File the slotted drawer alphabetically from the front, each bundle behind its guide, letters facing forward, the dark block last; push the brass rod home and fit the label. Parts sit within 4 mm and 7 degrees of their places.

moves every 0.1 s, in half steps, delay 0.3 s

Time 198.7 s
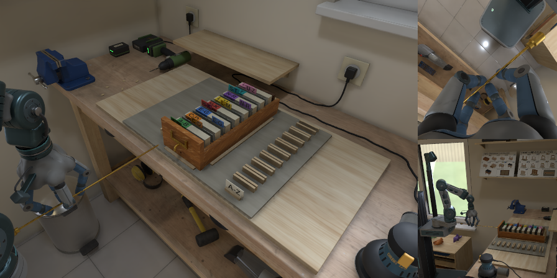C541 R418639349501600501428500569002t500485656i537500657m500506655r463500657e405535289

R532502502e517496513
R519502509
hold
hold
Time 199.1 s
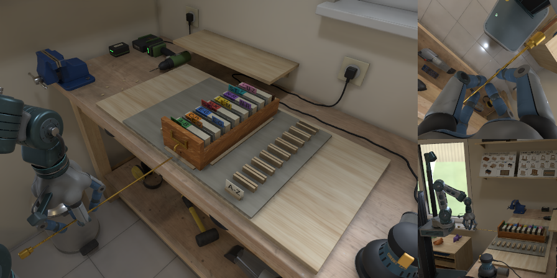C541 R427641344500600500428500569002t500485656i537500657m500506655r463500657e409534287

hold
hold
R502498503
R506498506
R507498508
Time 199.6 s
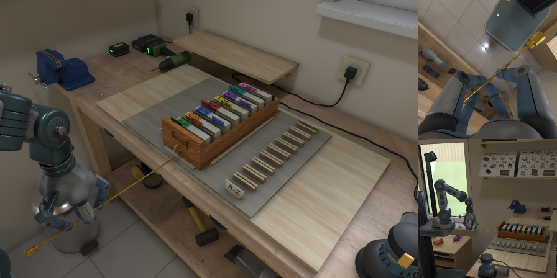C541 R428641344501600500428500569002t500485656i537500657m500506655r463500657e409534288

R507498508e511500503
R507498508e514500504
R508500507e509502504
R507500508e506502506
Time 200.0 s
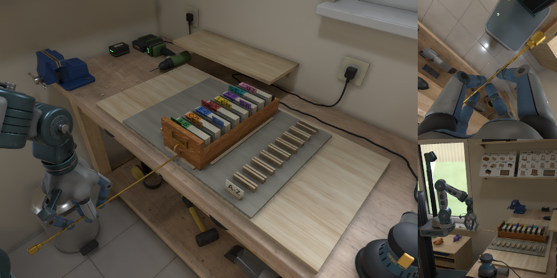C541 R429641346501600500428500569002t500485656i537500657m500506655r463500657e410534289

R505498509e506500506
R507498508
R508500507
R507500508
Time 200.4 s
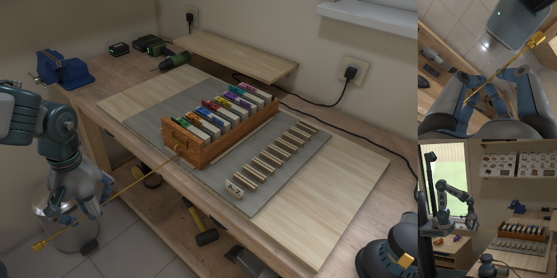C541 R431641347501600500428500569002t500485656i537500657m500506655r463500657e412534291

R507500508
hold
hold
hold
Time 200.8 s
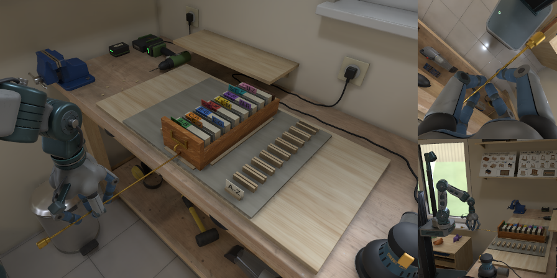C541 R432641349500600500428500569002t500485656i537500657m500506655r463500657e413534293

R511498510
R523498524
R530500531
R534502534
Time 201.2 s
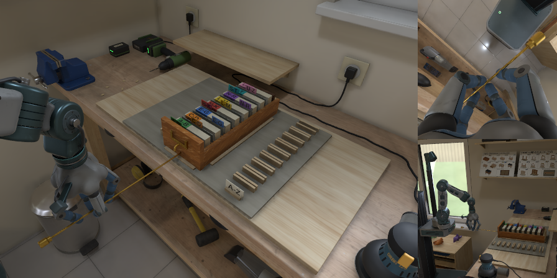C541 R433640350501600501428500569002t500485656i537500657m500506655r463500657e413534294

R537500539
R541500543
R543500546
R545500545
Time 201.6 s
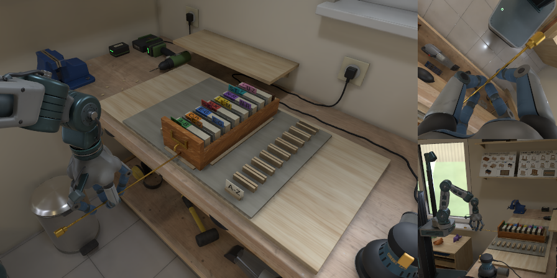C541 R440641357500600500428500569002t500485656i537500657m500506655r463500657e417536302

R544498544
R542498545
R542500545
R542500545
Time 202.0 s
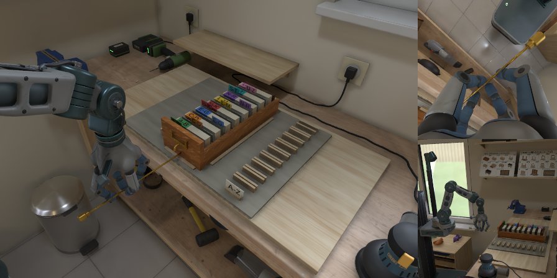C541 R450641367500600500428500569002t500485656i537500657m500506655r463500657e422539312

R539500540
R531500533
R517500518
R506498506
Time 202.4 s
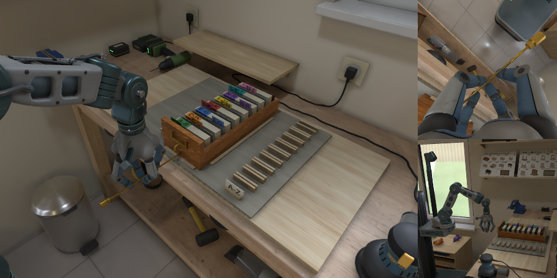C541 R459641376500600500428500569002t500485656i537500657m500506655r463500657e426543321

hold
hold
Rt500494500i492500501m500506500r507500501
Rt500491500i494500502r506500502
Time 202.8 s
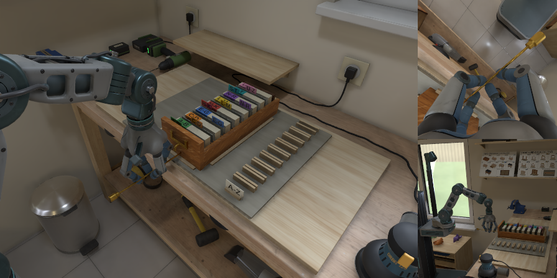C541 R461641379500600500428500569002t500485656i537500657m500506655r463500657e428544323

Rt500489499m500506500r506500501
Rt500491499m500506500r507500501
Rt500499500i499500500m500506500r508500500
Rt500505501m500507500r507500499
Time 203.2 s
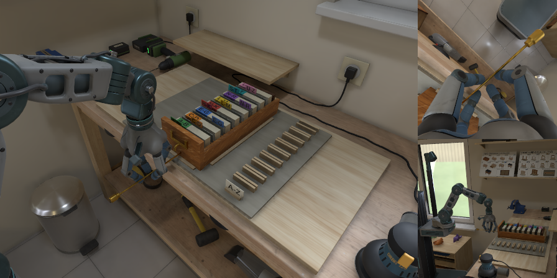C541 R461640379501600500428500569015t500477656i532500659m500511655r468500658e428544323

Rt500507501m500508501r503500498
Rt500506500m500510502r498500498
Rt500503500m500510502r495500499
Rt500503499m500510502r492500500
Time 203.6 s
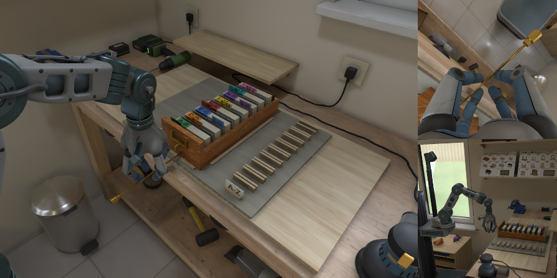C541 R461640379501600500428500569022t500477656i531500659m500518655r475500658e427544323

Rt500504499r491500501
Rt500505499r489500501
R500496500i499500500r491500502
R499478498i497500500r495500502
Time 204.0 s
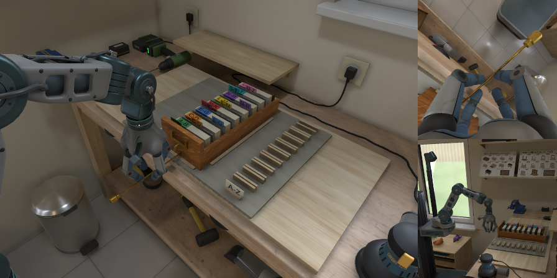C541 R461641379501600500428500569030t500480656i531500659m500529657r469500657e428544323

R495460496500504500500t500504498r502500502
R484462481503516501500
R472474463503528501500
R456488445504542500500t500495502
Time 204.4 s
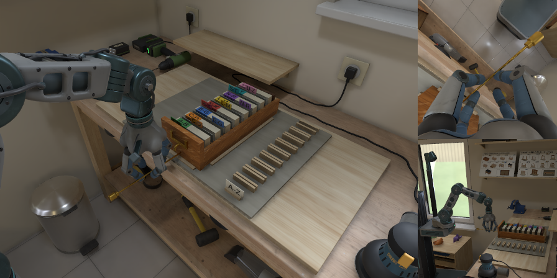C541 R461636378501600500429500570030t500481657i529500659m500531658r462500659e426543321

R446496435504550500500t500494502
R461500453503534501500
R485500483t500497501
R500502500498502501500
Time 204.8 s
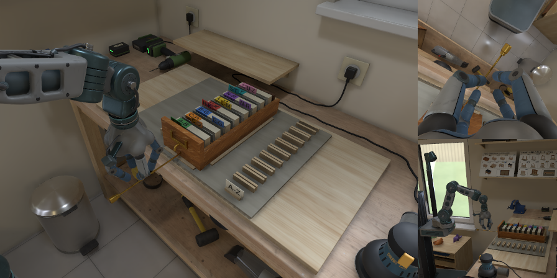C541 R452633368502600504451498587031t500481657i528500659m500531658r466500659e420537308

hold
hold
R486500485502512499500
R472500468502524499500
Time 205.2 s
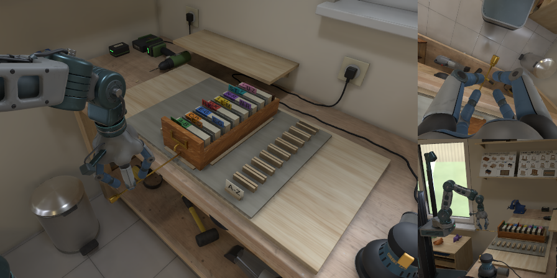C541 R450633366502600504457497590033t500478657i528500659m500531658r466500659e418536306

R460498452503534498500
R455500447504540500500
R454502448504540500500
R458506453502536499500
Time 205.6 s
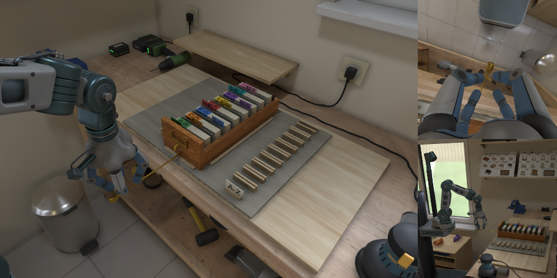C541 R445633360504600505471496596033t500478657i528500659m500531658r466500659e414534299

R472520468500524500500
R487532486500512500500
R504530502e517500518
R513518514
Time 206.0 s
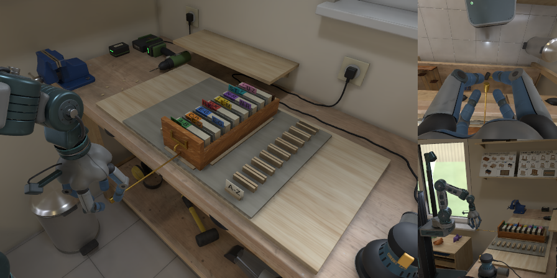C541 R437635350506600507496494600034t500478657i528500659m500531658r466500659e409534288

R511508510
hold
hold
hold
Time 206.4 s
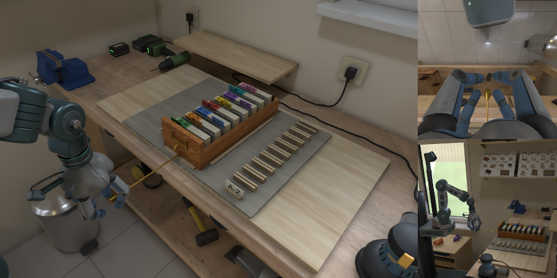C541 R438640352506600506498494600034t500478657i528500659m500531658r466500659e412534292

Rm500493501r510500498
Rr510500499
Rm500493500r510500499
Rm500493499r508500499
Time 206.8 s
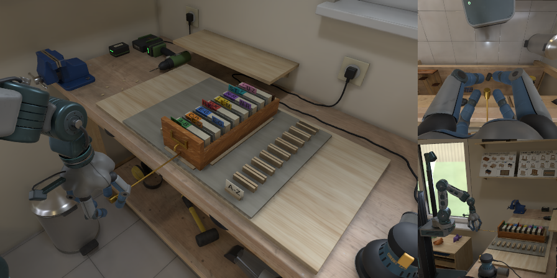C541 R438639351506600506498494600033t500478657i528500659m500530658r467500659e412534292

hold
Rr504500499
Rm500495499r505500499
Rm500493498r507500498
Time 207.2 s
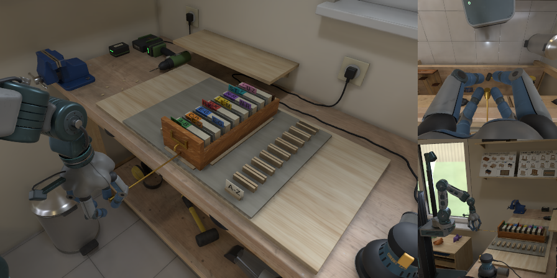C541 R438639351506600506498494600025t500478657i528500659m500522658r477500658e412534292

Rm500492497r509500497
Rm500491496r510500496
Rm500491496r511500495
Rm500490495
R503500501
R508498509503500498500
R516494519506502494500
R529496529512502488500
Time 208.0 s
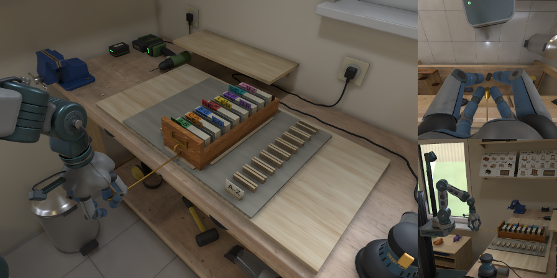C541 R438640352506600506498494600023t500478657i528500659m500520658r479500658e412534292

R539502540516500484500
R541504543519500482500
R542504545519500482500
R542504545519500482500
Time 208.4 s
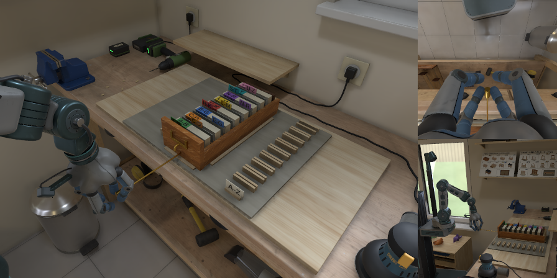C541 R444639358513598514497486599023t500478657i528500659m500520658r479500658e412534294

R545504545520500479500
R544504544520500479500
R542502545518500483500
R547502549512500488500
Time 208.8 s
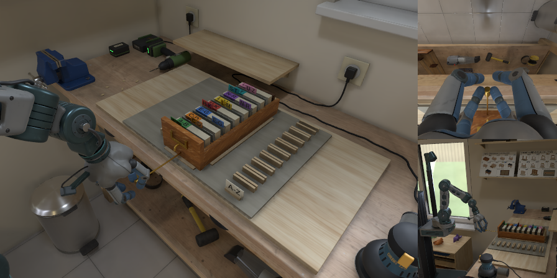C541 R454640368526592527495473596023t500478657i528500659m500520658r480500658e414535299

R548502551508500493500
R550500550
R547500549
R538500541
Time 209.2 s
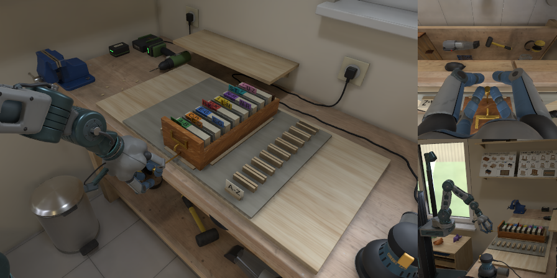C541 R464640378534587536492465593023t500478657i528500659m500520657r480500658e417536307

R526500529
R521500520
R516502516
R510500508
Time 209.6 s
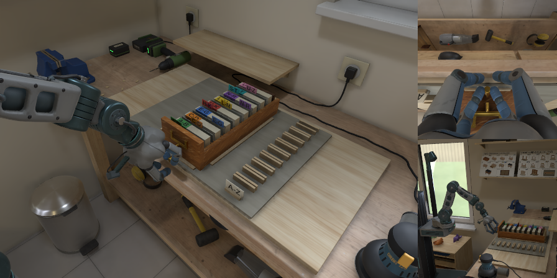C541 R472640387535587536492465593023t500478657i528500659m500520657r480500658e422539315

R502500503
hold
hold
Rm500506499r494500499
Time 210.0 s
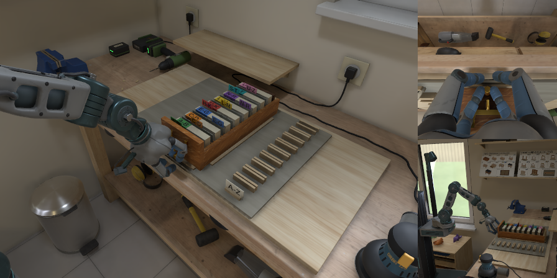C541 R475640389535587536492465593023t500478657i528500659m500520657r480500658e423540316

hold
Rm500506499r494500499
Rm500507500r492500500
Rm500504501r496500501
Rm500502501r498500501
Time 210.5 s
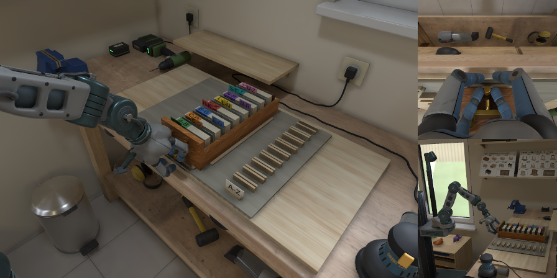C541 R475640389535586536492464593028t500478657i528500659m500525656r475500657e423540317

hold
Rr501500500
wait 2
R486496485
R473488469
R471472462498502501500
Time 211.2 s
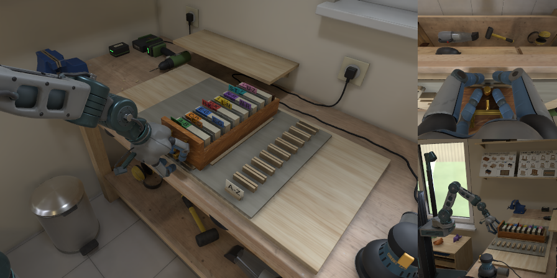C541 R475640389535586536492464593032t500478657i528500659m500529657r471500658e423540317

R481462460498506504500
R508462454492518510500
R535466445486530515500
R554470438483540522500
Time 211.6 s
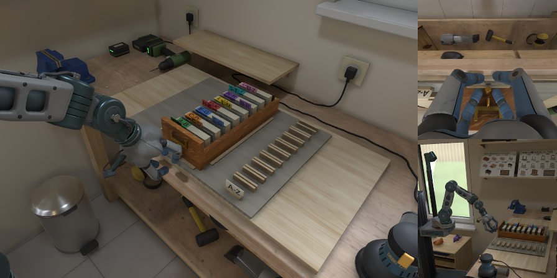C541 R469635382535587535494465593032t500478657i528500659m500529657r471500658e418536308

R567472436483544526500
R582478445486544527500
R593488462487542526500
R597500480489538525500
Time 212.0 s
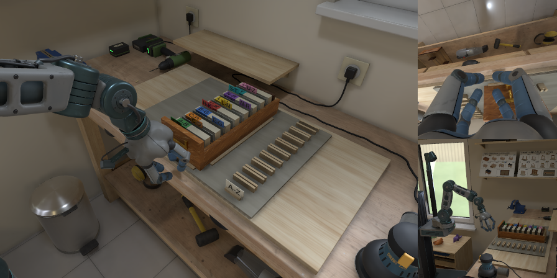C541 R479628369528595517523476594032t500478657i528500659m500529657r471500658e421537306

R598506494492536521500
R597508499495534519500
R593508501497530518500
R577506501499524514500
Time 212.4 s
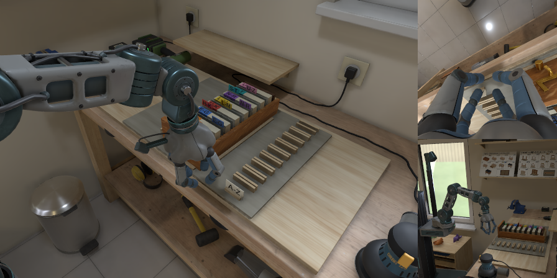C541 R499628363512599503553491585032t500478657i528500659m500529657r471500658e437545317

R558504501501518509500
R531500501500510504500
R512500500
hold
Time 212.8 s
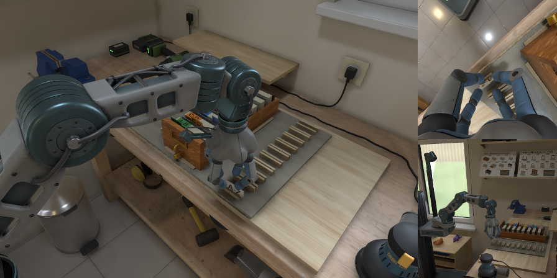C541 R515629363500600500568500573032t500478657i528500659m500529657r471500658e454561324

hold
hold
hold
Rt500502500i506500499m500493501r491500500
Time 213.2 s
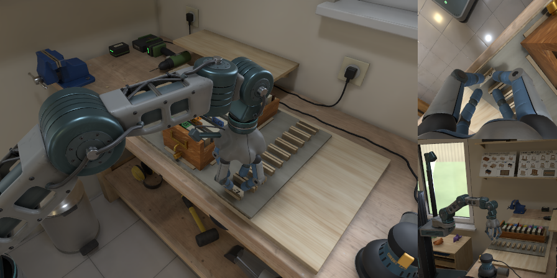C541 R516629362500600500569500572032t500478657i528500659m500529657r471500658e455563325

Ri516500503r484500503
Ri516500503m500492500r484500503
Ri516500503r484500502
Ri516500501r484500501
Ri517500501r484500501
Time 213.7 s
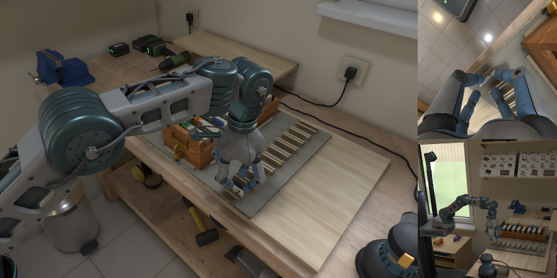C541 R516629363500600500569500572024t500480657i540500661m500523658r459500660e455563325

Ri517500500r484500500
Ri517500499r484500499
Ri517500498r483500498
Ri517500498r487500499
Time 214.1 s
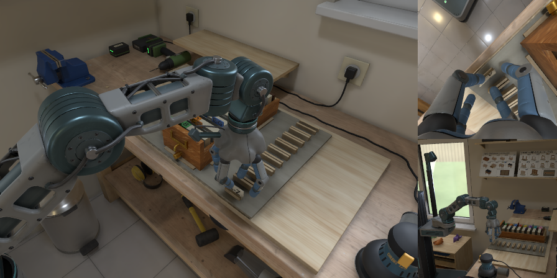C541 R516629363500600500569500572021t500480657i558500663m500520658r441500661e455563325

Ri515500497r490500499
Ri511500498r493500500
R500502500i509500498r493500500
R499514503i506500499r494500500
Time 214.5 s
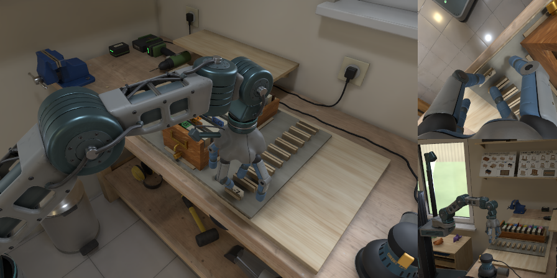C541 R516629363500600500569500572021t500480657i577500660m500520658r425500660e455563325

R499526503i506500499r494500499
R500530500i505500499r493500499
R499526498i505500499r493500499
R499514498i505500499r494500499
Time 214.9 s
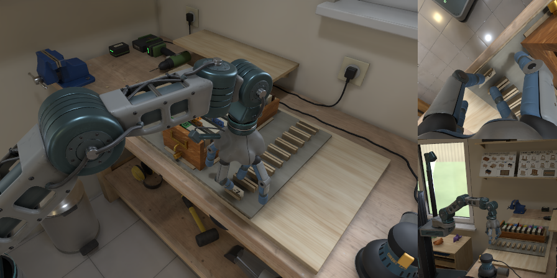C541 R516632363500600500569500572021t500480657i586500659m500520658r417500659e455563325

R500504500i505500499r494500499
Ri505500499r494500498
Ri504500499r494500498
Rt500511500m500494500
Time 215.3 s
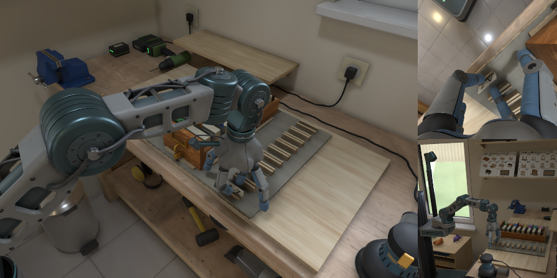C541 R516635363500600500569500572021t500480657i592500657m500520658r410500658e455563325

hold
Rt500510499m500493500
Rm500492499
Rt500502499m500493498
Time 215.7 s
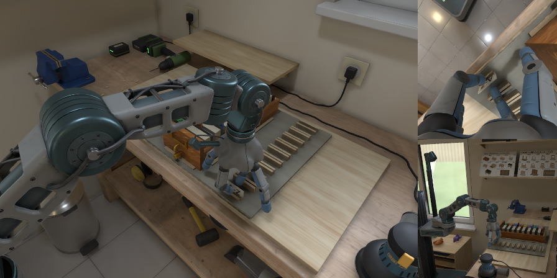C541 R516635363500600500569500572010t500487658i596500657m500517658r404500656e455563325

hold
Rm500496499
Rt500502499m500494498
Rm500492497
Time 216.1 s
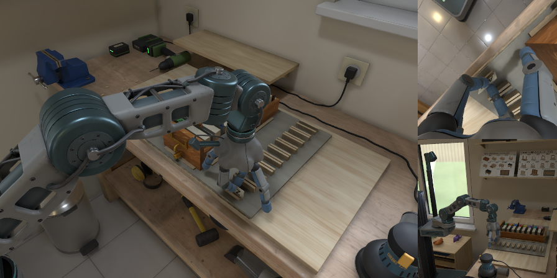C541 R516635363500600500569500572000t500491657i596500656m500510657r404500656e455563325

Rt500503499m500491496
Rt500504499m500490495
Rt500505498
Rt500506497m500491494
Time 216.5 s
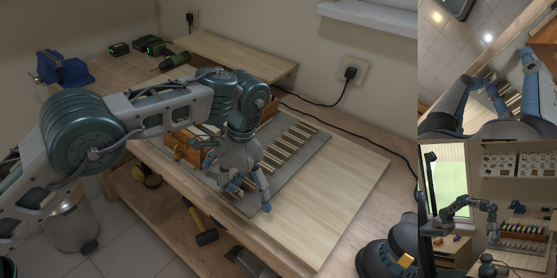C541 R516635363500600500569500572000t500491657i596500656m500508657r404500656e455563325

R500496500
R500476500
R500448500
R498418504
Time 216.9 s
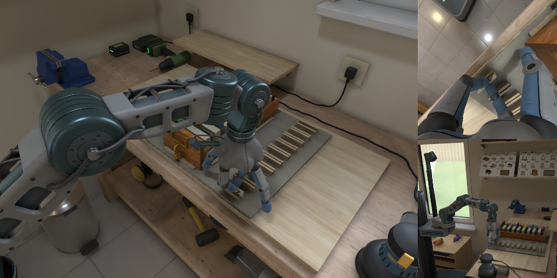C541 R516635363500600500569500572000t500492657i596500656m500508657r404500656e455563325

R492402507
R489418509
R482444513
R463464528
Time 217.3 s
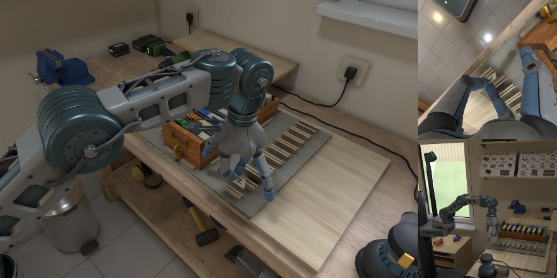C541 R515617364500600500569500572000t500492657i596500656m500508656r404500656e454563326

R442472548500500500500
R422476564
R412480572
R409488574
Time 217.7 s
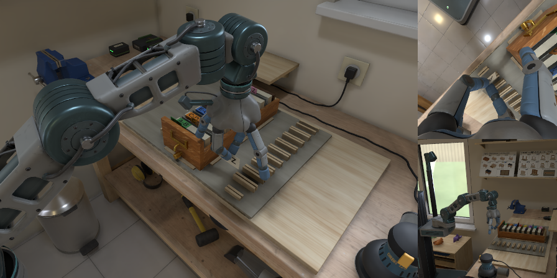C541 R508610369500600500569500572000t500492657i596500656m500508656r404500656e450559329

R416496570
R438502552497500499500e492502510
R459508533495500496500e521524497
R477516516495502496500e521530500
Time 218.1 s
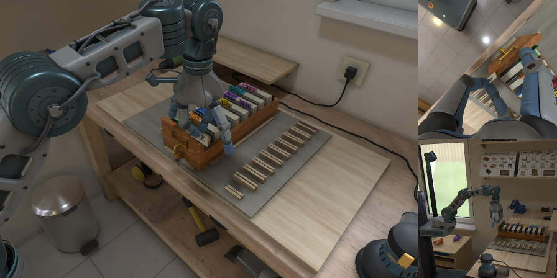C541 R490607385500600500569500572000t500492657i596500656m500508656r404500656e438553335

R470518520496500498500e507522508
R466518525493500492500e505530520
R473522521491500489500e504540527
R484518512e503528521
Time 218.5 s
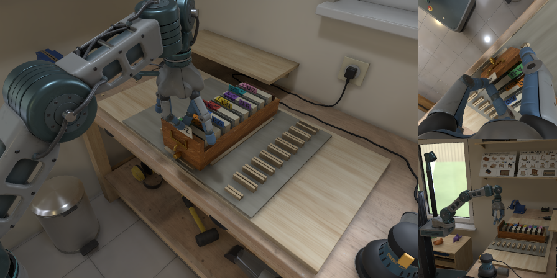C541 R482609391504600496569500572000t500492657i596500656m500508656r404500656e442559336

R493506504497500499500e500510507
hold
hold
R508506509496500505500
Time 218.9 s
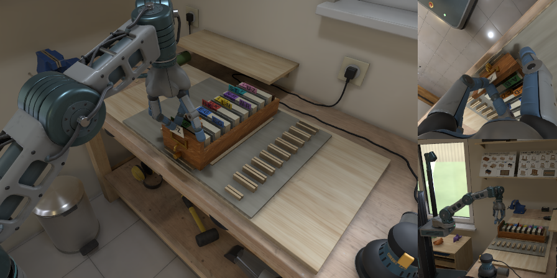C541 R478612394509599492570499572000t500492657i596500656m500508656r404500656e443565340

R513510514492500507500
R508514514
R504514507
R503508501503500501500
